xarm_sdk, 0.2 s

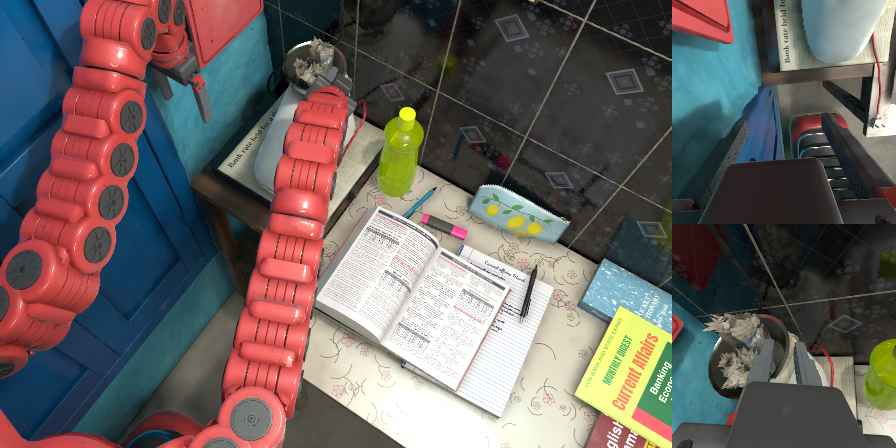R 883 29 327, 77 34 -54, 10 -90 -42, 21. L 677 224 330, 0 0 -100, 0 -100 0, 80. Camera 255 -371 1250, 36 23 -90, 55 -83 1
right.set_servo_cartesian([882.9, 28.6, 327.1, -142.3, -46.5, -22.7])
right.set_gripper_position(223)
left.set_servo_cartesian([676.7, 224.1, 330.1, -179.9, 0.1, 0.0])
left.set_gripper_position(850)

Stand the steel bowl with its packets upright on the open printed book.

right.set_servo_cartesian([898.5, 36.7, 308.6, -142.2, -46.6, -22.9])
left.set_servo_cartesian([676.4, 224.0, 330.3, -179.9, 0.2, 0.0])
